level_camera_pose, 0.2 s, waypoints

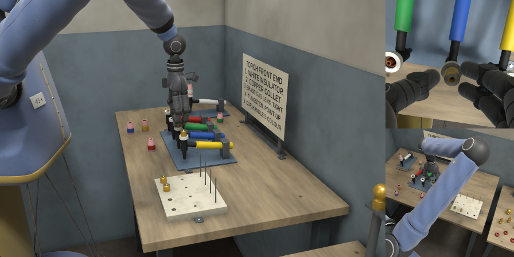R -66 471 1271, 0 100 0, 36 0 -93, 24, tips 0 -24 177, 15 22 178, -15 23 178. Base. Camera 611, -1 37 93, 100 2 0
R484618568500600500536500407024t500500500i500500500m500500500 B500500500

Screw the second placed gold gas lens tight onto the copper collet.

R483618568500600500572500430016t500505500i500495500m500495500
